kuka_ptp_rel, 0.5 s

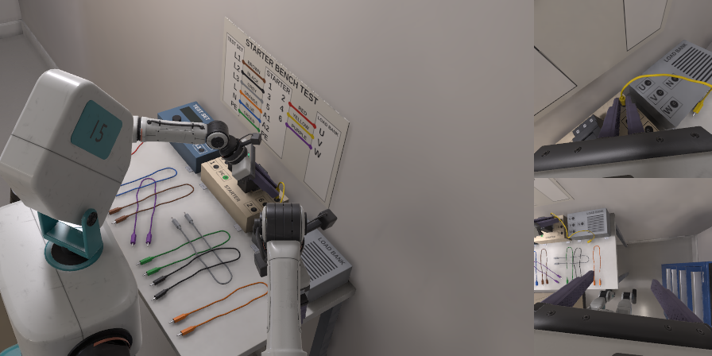R joints 134 54 -88 106 -58 103 -112, 384 -216 405, 22 16 -96, -13 -97 -20, 128. L joints 78 48 -83 74 87 -45 -6, 693 257 106, 57 -34 -75, -51 -86 0, 13. Torso joints 392. Base. Camera -58 -731 1309, 43 59 -68, 85 -51 10

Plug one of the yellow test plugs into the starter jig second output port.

R: PTP_REL {A1 -0.03, A2 -0.06, A3 -0.02, A4 -0.08, A5 -0.02, A6 0.00, A7 -0.03}
L: PTP_REL {A1 -0.53, A2 -0.73, A3 0.02, A4 -1.40, A5 0.61, A6 -0.38, A7 -1.02}
L: GRIP(0.1)
